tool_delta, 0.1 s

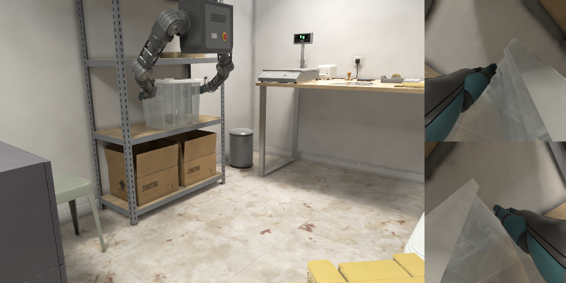R -212 280 2688, -78 30 -55, -54 12 83, 30, tips 56 104 75, 27 143 97, 4 154 102, -18 145 98. L -432 259 2438, 36 28 89, 93 -10 -35, 30, tips 55 -104 74, 26 -144 97, 4 -153 101, -18 -145 98. Base. Camera 1101, 0 24 97, 100 2 0

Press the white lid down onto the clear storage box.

R501498497500499499501t501500500i500500500r500500500 L498503498500500500501t500500500i500500500m499500500r500499499 B500500500
